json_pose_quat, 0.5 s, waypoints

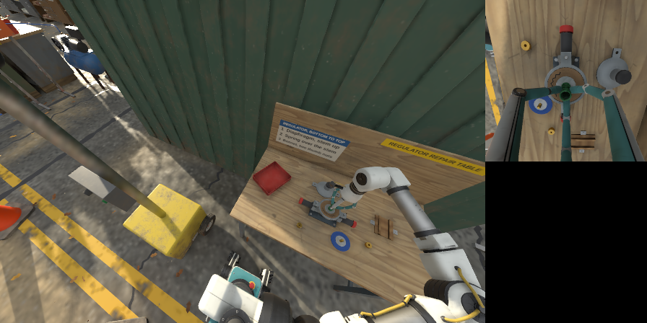R 575 -275 135, 0 0 -100, 85 -53 -1, 18, tips 0 -16 198, 12 8 198, -13 8 198. Base. Camera 119 21 943, 52 25 -82, 42 -91 -1
{"arm": {"position": [0.575, -0.275, 0.135], "rotation": [0.003, -0.875, -0.484, 0.001], "gripper": 0.018, "thumb": [0.000, -0.016, 0.198], "index": [0.012, 0.008, 0.198], "middle": [-0.013, 0.008, 0.198]}, "base": [0.000, 0.000, 0.000]}

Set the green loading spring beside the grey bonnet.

{"arm": {"position": [0.592, -0.290, 0.187], "gripper": 0.003, "thumb": [0.000, 0.003, 0.191], "index": [-0.010, -0.007, 0.188], "middle": [0.010, -0.006, 0.188]}}
